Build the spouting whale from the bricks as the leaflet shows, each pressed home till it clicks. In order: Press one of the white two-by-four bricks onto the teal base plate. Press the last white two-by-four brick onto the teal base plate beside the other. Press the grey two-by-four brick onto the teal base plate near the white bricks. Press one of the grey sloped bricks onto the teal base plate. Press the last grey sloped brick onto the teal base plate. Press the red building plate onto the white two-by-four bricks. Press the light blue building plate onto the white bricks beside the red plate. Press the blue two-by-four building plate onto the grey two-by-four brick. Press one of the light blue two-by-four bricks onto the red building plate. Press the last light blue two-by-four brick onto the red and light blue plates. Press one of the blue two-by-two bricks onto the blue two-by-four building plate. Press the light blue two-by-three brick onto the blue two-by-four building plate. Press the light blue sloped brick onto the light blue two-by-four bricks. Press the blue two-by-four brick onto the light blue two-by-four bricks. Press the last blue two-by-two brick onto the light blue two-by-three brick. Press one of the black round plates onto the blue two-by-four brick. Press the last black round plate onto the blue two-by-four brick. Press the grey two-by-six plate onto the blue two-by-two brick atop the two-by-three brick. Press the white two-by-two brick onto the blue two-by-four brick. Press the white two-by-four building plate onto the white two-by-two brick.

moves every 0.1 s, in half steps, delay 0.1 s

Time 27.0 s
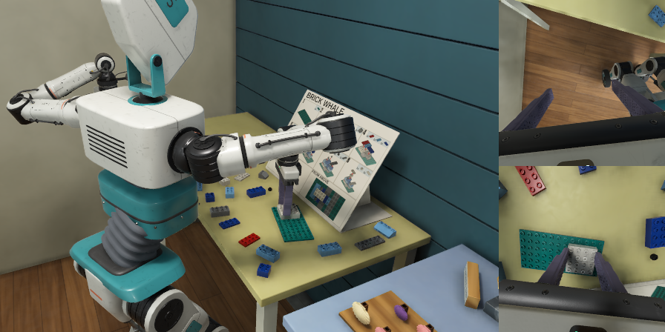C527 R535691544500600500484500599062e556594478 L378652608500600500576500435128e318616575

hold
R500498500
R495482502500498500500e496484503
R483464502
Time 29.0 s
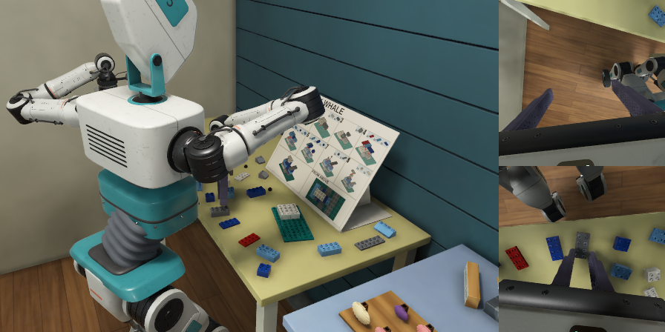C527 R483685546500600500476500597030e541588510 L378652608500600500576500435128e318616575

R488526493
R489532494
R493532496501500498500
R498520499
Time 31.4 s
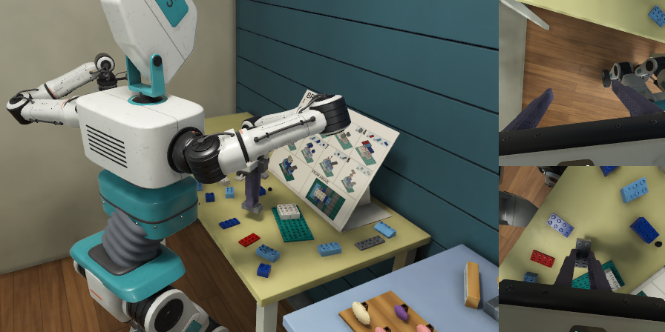C527 R513682536500600500560500580025e554585481 L378652608500600500576500435128e318616575

R585498475500564500500
R585500475501564498500
R585502477499562497500
R579504478498558499500e506524446
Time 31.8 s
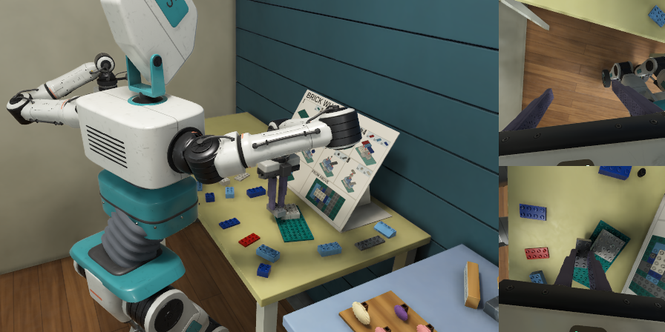C527 R532682531500600500591501542025e556588465 L378652608500600500576500435128e318616575

R563508483498548499500e505526460
R543512487498534499500e502516479
R521508495501516498500
R504504500501504498500
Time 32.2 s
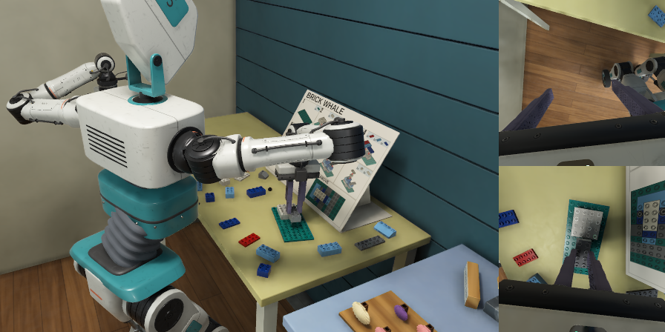C527 R542684528499600500599501516025e556592459 L378652608500600500576500435128e318616575

hold
R500500500
R500500500
R498500499
R495502497500498500500
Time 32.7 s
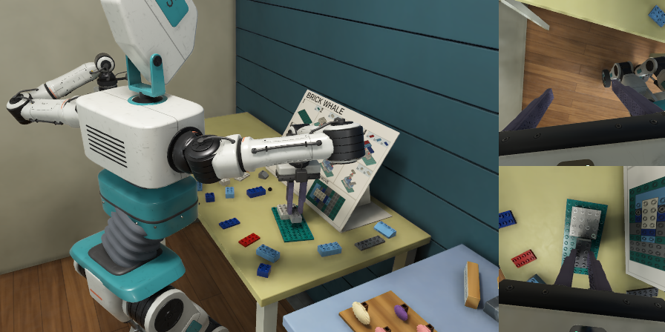C527 R542684528500600500599500516025e557592459 L378652608500600500576500435128e318616575

R496504498
R498506499
R500518500
R500528500
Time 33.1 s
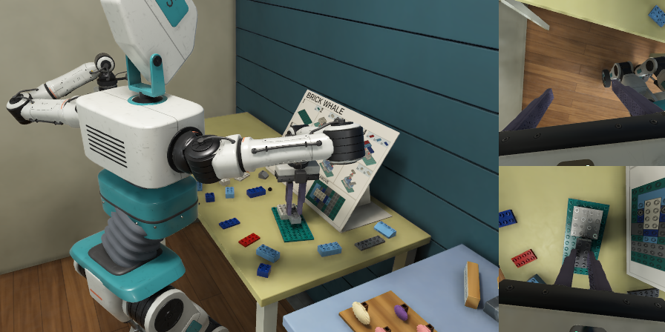C527 R541685528500600500599500517025e557593459 L378652608500600500576500435128e318616575

R499524502
R500514504
R501510503
R500508500
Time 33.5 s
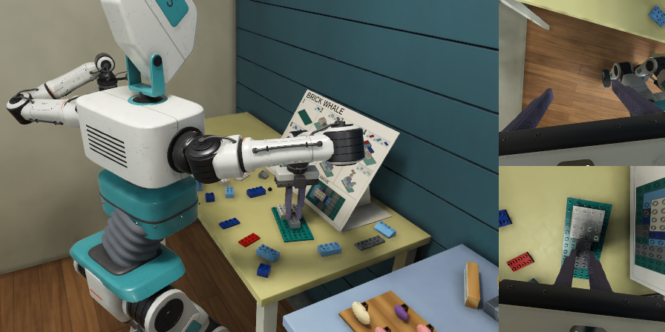C527 R541689529500600500599500517025e557594461 L378652608500600500576500435128e318616575

R496506498
hold
R500502500
R506502501
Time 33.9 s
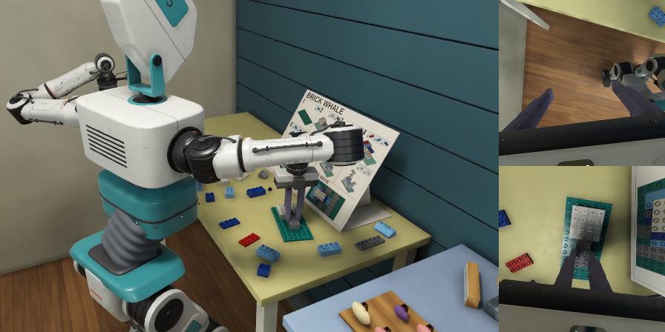C527 R541690528500600500599500517025e557594461 L378652608500600500576500435128e318616575

R504504500
R498508499
R496518498
R496528498
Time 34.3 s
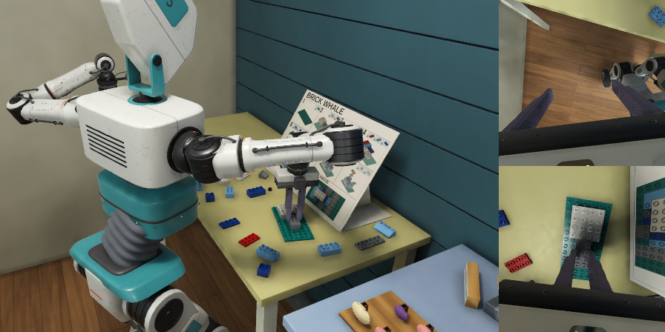C527 R541690529500600500599500517025e557595461 L378652608500600500576500435128e318616575

R499534497
R499538497
R497540496
hold
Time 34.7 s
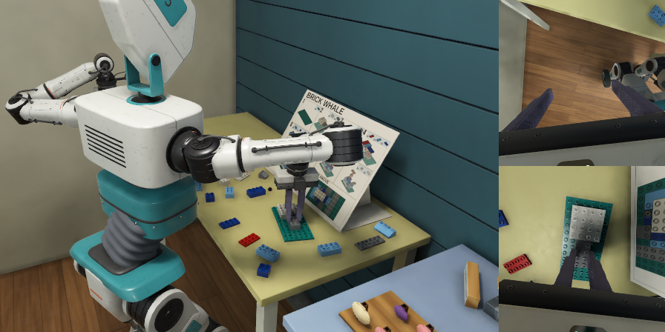C527 R541691529500600500599500517025e557595462 L378653608500600500576500435128e318616575

hold
R497520496
R497504496500500500510
R497500496499500502506
hold
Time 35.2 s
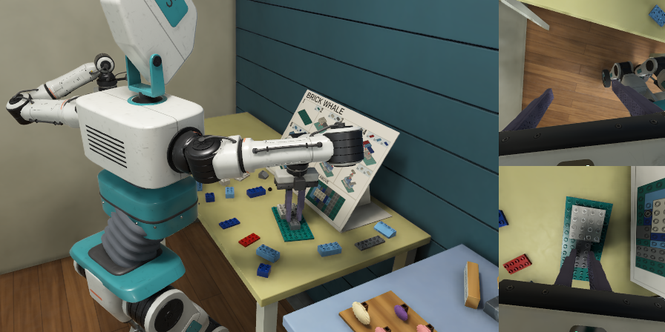C527 R541691529500600500599500517025e557595461 L378653608500600500576500435128e318616575

R500500500500500500500
R501496503
R496480512504504500500
R492464528508510502500
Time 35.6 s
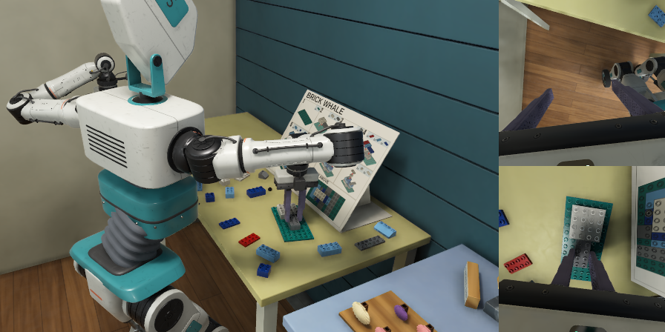C527 R541690529500600500599500517031e557595461 L378652608500600500576500435128e318616575

R485464562514518503500
R477472596520524501514
R470482613522526500500
R469486619523528499500
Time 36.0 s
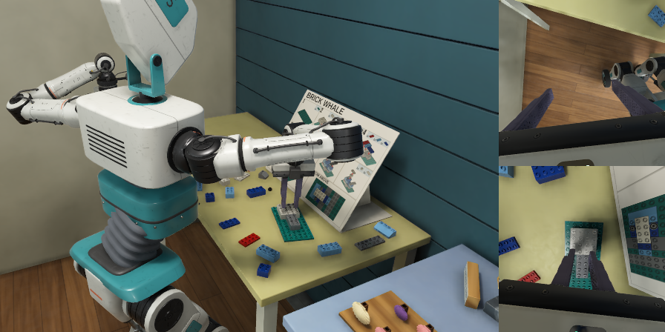C527 R537683545500599512600500502031e557593470 L378652608500600500576500435128e318616575

R471492620526528498500e489496580
R471494620527528496500
R472496618525528495500
R473498619525528495500
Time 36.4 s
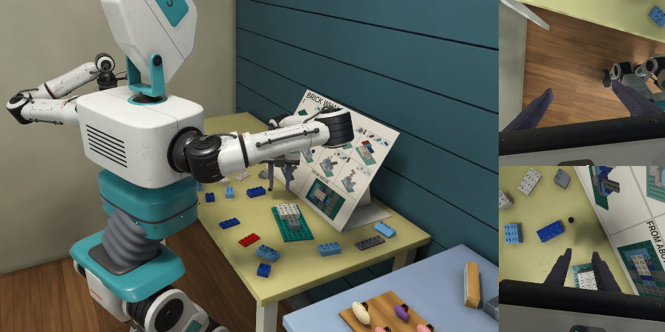C527 R530681571506595529598500480045e553593489 L378652608500600500576500435128e318616575

R475500620524528492500
R474500618523528490500e457514595
R474502615523528490500e448516595
R476504610523526490500e442522589
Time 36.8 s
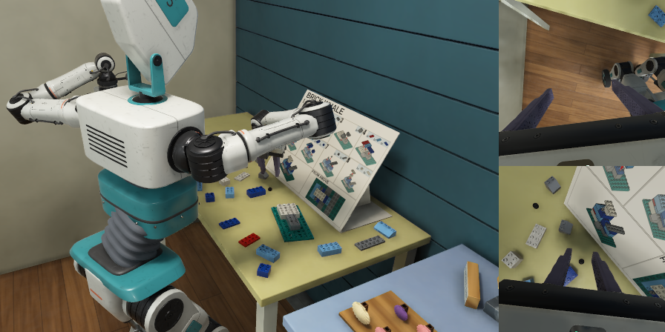C527 R523681597519589542592500460045e544596509 L378652608500600500576500435128e318615575

R482510586519522490500
R490512558514516491500
R498508530
hold
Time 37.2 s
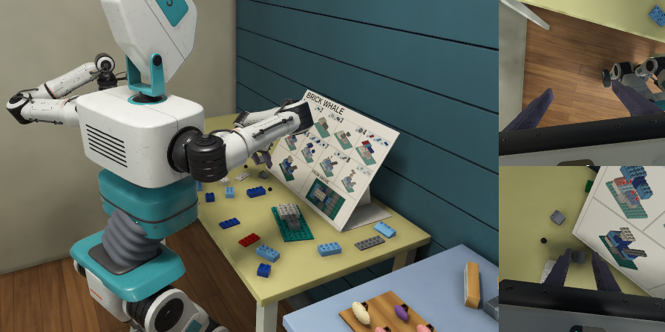C527 R519683613530582548585500447045e535601521 L378652608500600500576500435128e318616575

hold
hold
hold
hold
R501502498
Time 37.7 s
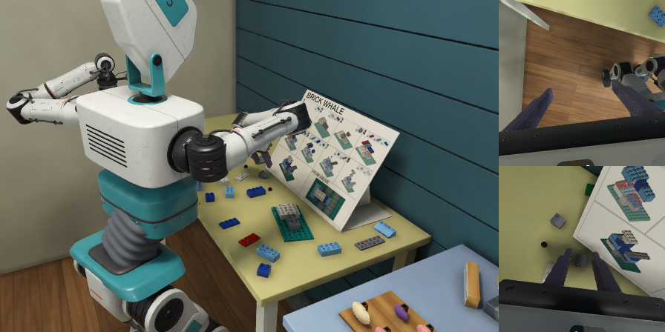C527 R520683614531582549585500447045e535601521 L378652608500600500576500435128e318616575

hold
hold
R502500501
hold
R500502500
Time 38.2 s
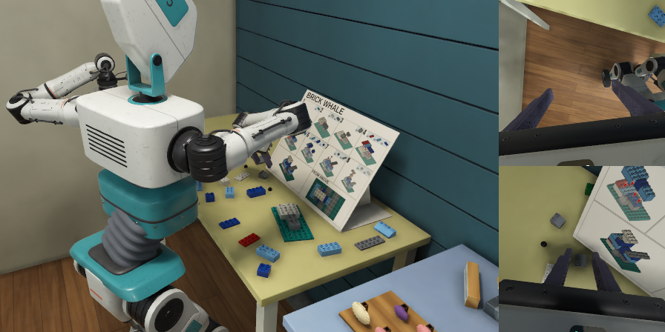C527 R520684614531582549585500447045e535601520 L378652608500600500576500435128e318616575

R502514501
R504528502501502498500
R504536502
R502540501
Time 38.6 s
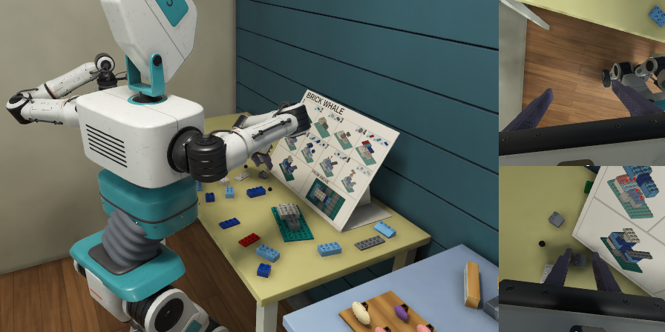C527 R520688614532581549584500446045e534604521 L378652608500600500576500435128e318616575

R502538501
R500532500
R500518500
hold
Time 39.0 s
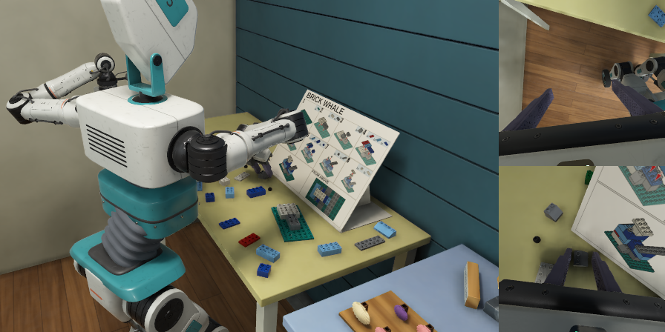C527 R521695614532581549584500446045e533609522 L378652608500600500576500435128e318616575

R500500500
R500498500500500500460
R500498500500500500460
R500500500500500500460
hold
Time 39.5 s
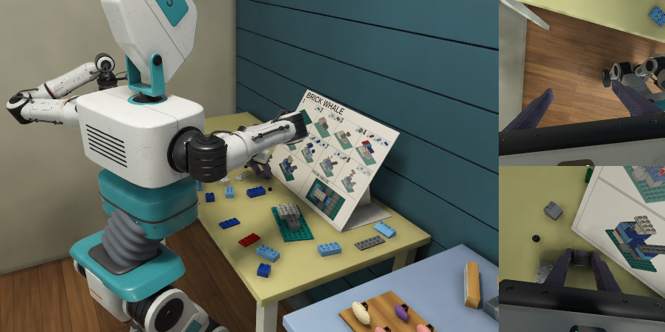C527 R521695614532581549584500446045e533609522 L378652608500600500576500435128e318616575

R500500500500500500462
hold
hold
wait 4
R495490493
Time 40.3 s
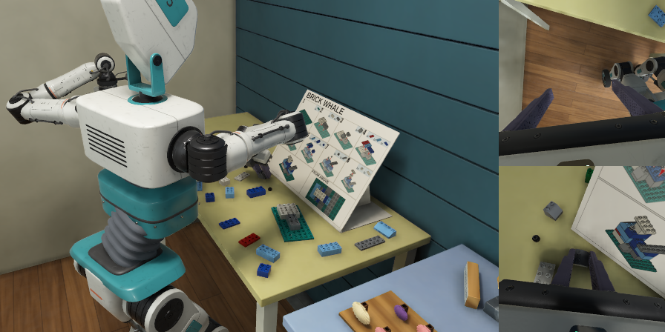C527 R521695614532581549584500446031e533609522 L378652608500600500576500435128e318616575

R489482483e507478495
R483486473
R477498466
R478510468
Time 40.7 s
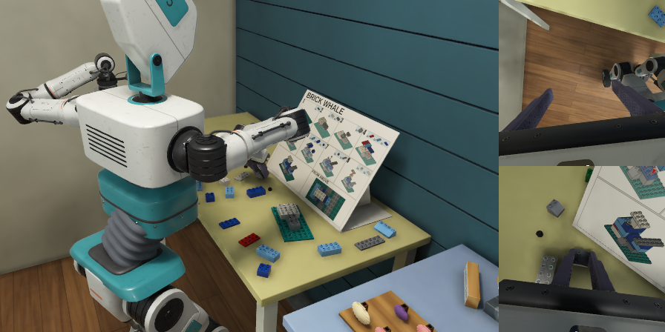C527 R517693608532581549584500446031e535605520 L378652608500600500576500435128e318616575

R484518478
R492514489
hold
hold
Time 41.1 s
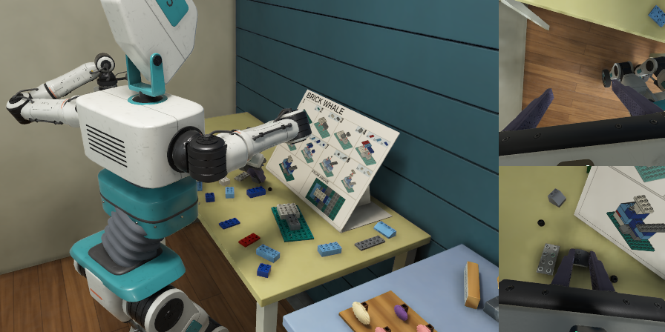C527 R515695605532581549584500446031e536607520 L378652608500600500576500435128e318616575

R500500500
R500500500500500500516
hold
hold
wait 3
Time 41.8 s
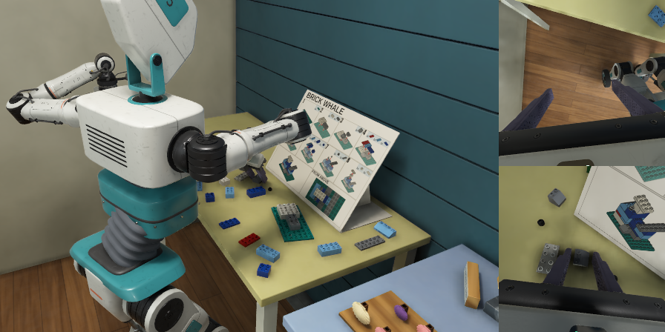C527 R515695605532581549584500446047e536607520 L378652608500600500576500435128e318616575

R500498500
R500492500
R500484500
R500476500
R500472500
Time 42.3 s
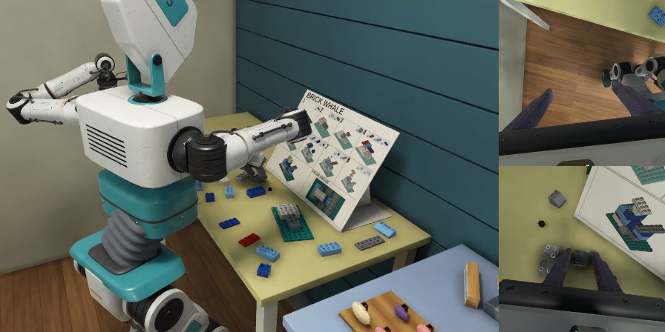C527 R515693605532581549584500446047e536605519 L378652608500600500576500435128e318616575

R500472500499508502500
R501474498495516504500
R502478496489528508500e478482520
R504484493487540511500
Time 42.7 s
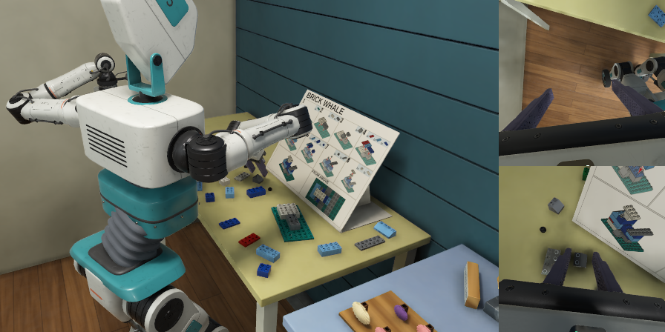C527 R515687605534583544579500439047e534601521 L378652608500600500576500435128e318616575

R500484491488548514500
R501484489487552516500
R500484491488554519500
R499484493490554519500
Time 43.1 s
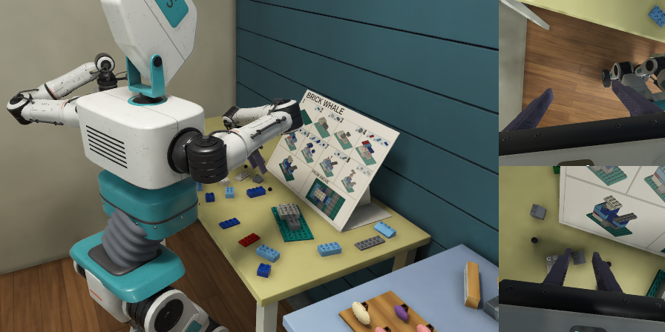C527 R515683603535592519547501412047e528602527 L378652608500600500576500435128e318616575

R499484493492554519500
R498486495494552520500
R505494496496552520500
R508504497499554520500
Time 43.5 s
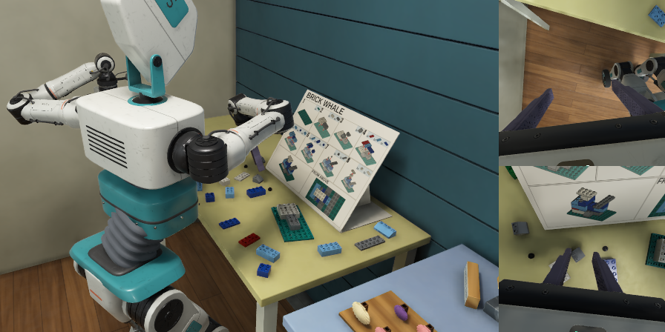C527 R515680602527596503513500401047e523604530 L378652608500600500576500435128e318616575

R504510500502554522500
R502516501505552521500
R504518502506552519500
R504518502507550517500
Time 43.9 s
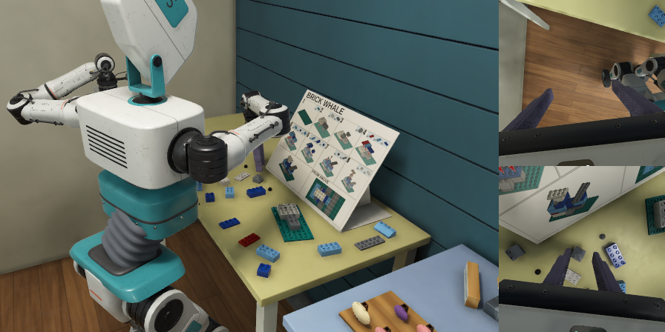C527 R516683601511599497472500404047e523608530 L378652608500600500576500435128e318616575

R501514503506540514500
R501510503506528510500
R499504502504514505500
hold
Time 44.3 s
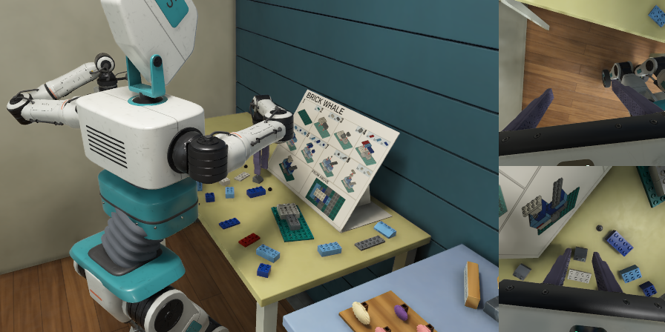C527 R516686602500600500447500415047e526610528 L378652608500600500576500435128e318616575

hold
hold
hold
R502522501500502500500
R502542501
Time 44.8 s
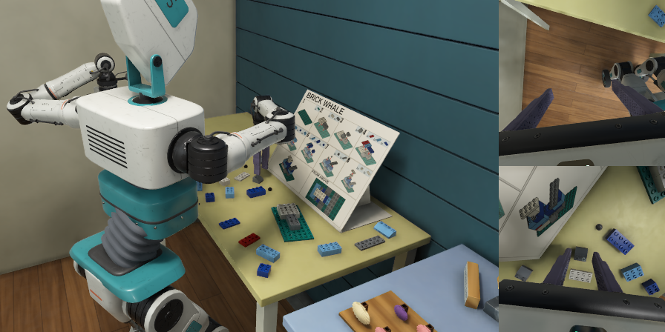C527 R517687602500600500446500416047e526611528 L378652608500600500576500435128e318616575

R500550500499502502500
R500544500
R500526500
R500508500
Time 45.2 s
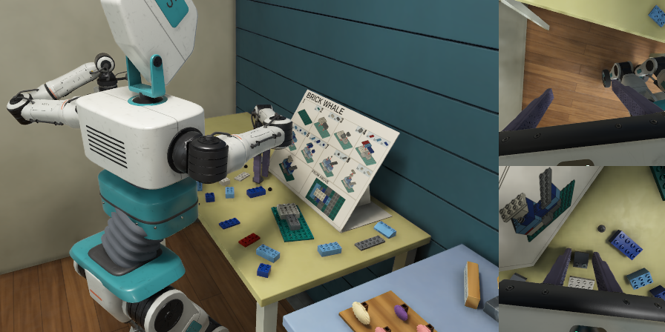C527 R517696602499600500445499416047e524616529 L378652608500600500576500435128e318616575

hold
R500500500500500500460
R500500500500500500460
R500500500500500500460
hold
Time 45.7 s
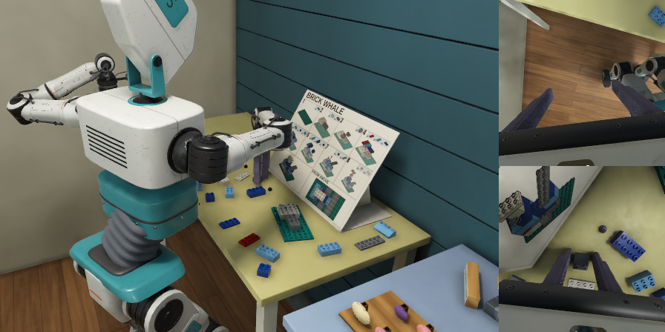C527 R517696602499600500445500416031e525616528 L378652608500600500576500435128e318616575

R500500500500500500469
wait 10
R504478488500494500500
R512456473500488500500
R532452440500478500500
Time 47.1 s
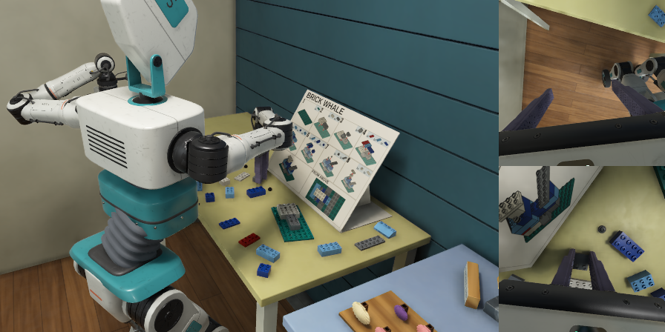C527 R518691599500600500449500414030e529613526 L378652608500600500576500435128e318616575

R547460410499470502500
R556466394497468501500
R556472389497466501500
R555480387497466501500
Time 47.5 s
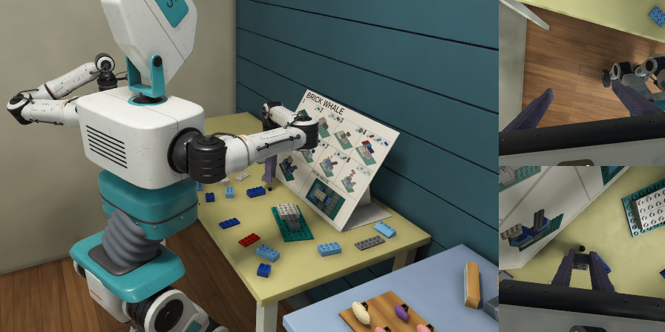C527 R528684581500600500468500405030e547608505 L378652608500600500576500435128e318616575

R558484386497466501500
R558490386497466501500
R558494386497466501500e530490383
R560502387497466501500e519490386
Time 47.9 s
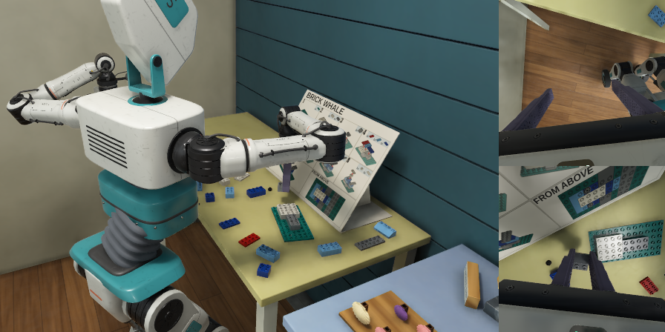C527 R540681556500600500493500400030e557606480 L378652608500600500576500435128e318616575

R556510394497468501500
R540524419498474499500
R524532449500480500500
R512522477
